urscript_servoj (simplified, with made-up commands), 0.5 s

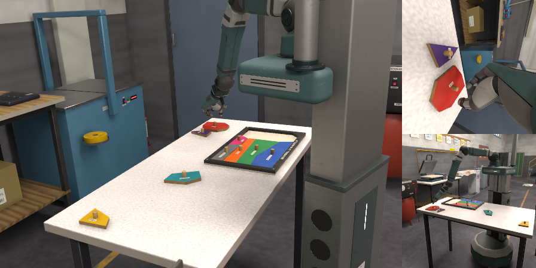R joints 21 75 83 -26 -60, 666 -253 870, 18 -63 -76, 91 40 -11, 17, tips 15 25 125, 16 70 126, 6 43 74. Torso joints 830. Base. Camera -569 985 1369, 70 -64 -32, -69 -72 -5
servoj([0.3625, 1.3046, 1.4546, -0.4489, -1.0504])
rq_move(210)
set_thumb([0.015, 0.025, 0.125])
set_index([0.016, 0.070, 0.126])
set_middle([0.006, 0.043, 0.074])
set_torso([0.830])
set_base([0.000, 0.000, 0.0000])

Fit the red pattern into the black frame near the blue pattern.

servoj([0.3611, 1.3540, 1.3632, -0.4136, -1.0630])
rq_move(209)
set_thumb([0.016, 0.025, 0.125])
set_index([0.015, 0.069, 0.126])
set_middle([0.006, 0.043, 0.075])
set_base([0.000, 0.000, 0.0002])
